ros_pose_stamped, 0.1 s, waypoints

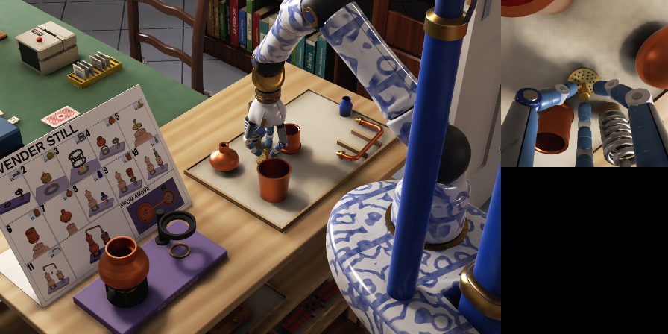R 541 86 44, 0 0 -100, 93 36 0, 25, tips 0 -20 146, 18 10 147, -18 10 147. Base. Camera -781 841 1221, 68 -37 -63, -48 -88 0
pose: {position: {x: 0.5409, y: 0.0860, z: 0.0445}, orientation: {x: -0.567, y: -0.824, z: -0.001, w: 0.001}}
gripper: {position: 0.0246}
thumb: {thumb_x: 0.0000, thumb_y: -0.0196, thumb_z: 0.1464}
index: {index_x: 0.0178, index_y: 0.0103, index_z: 0.1466}
middle: {middle_x: -0.0179, middle_y: 0.0104, middle_z: 0.1467}
base: {forward: 0.0000, left: 0.0000, turn_left: 0.000}

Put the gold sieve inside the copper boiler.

pose: {position: {x: 0.5391, y: 0.0869, z: 0.0425}, orientation: {x: -0.569, y: -0.822, z: -0.002, w: 0.002}}
gripper: {position: 0.0125}
thumb: {thumb_x: 0.0000, thumb_y: -0.0166, thumb_z: 0.1454}
index: {index_x: 0.0128, index_y: 0.0073, index_z: 0.1446}
middle: {middle_x: -0.0129, middle_y: 0.0074, middle_z: 0.1447}
base: {forward: 0.0001, left: -0.0003, turn_left: 0.000}
